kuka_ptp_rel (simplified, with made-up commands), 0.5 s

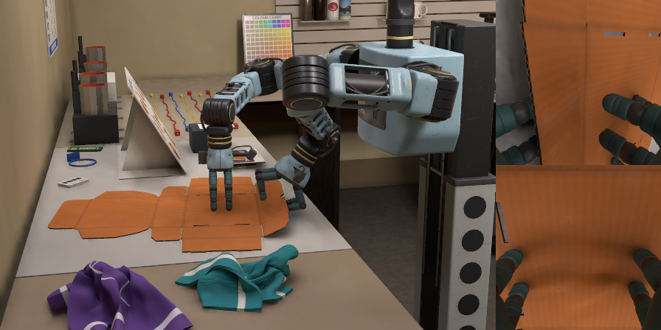R joints 81 35 -93 98 81 -83 -19, 465 -110 15, 0 0 -100, 12 99 0, 104, tips 19 -60 131, 19 60 131, -19 60 131, -19 -60 131. L joints 101 10 -121 129 -133 78 123, 365 -1 23, 57 -7 -82, 81 -11 57, 38, tips 19 27 111, 19 -28 112, -19 -27 112, -19 27 111. Torso joints 647. Base. Camera 693 1637 575, -16 -95 -26, -98 17 -2

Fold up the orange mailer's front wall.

R: PTP_REL {A1 -0.04, A2 -0.02, A3 -0.03, A4 -0.03, A5 -0.04, A6 0.05, A7 0.00}
R: GRIP(88.6)
R: SET_thumb({thumb_x -0.5, thumb_y -1.1, thumb_z 0.5})
L: PTP_REL {A1 2.00, A2 1.91, A3 1.69, A4 0.10, A5 2.51, A6 -0.81, A7 -2.72}
L: GRIP(35.8)
L: SET_index({index_x 0.0, index_y 0.5, index_z -0.9})
L: SET_middle({middle_x 0.0, middle_y 0.9, middle_z -1.3})
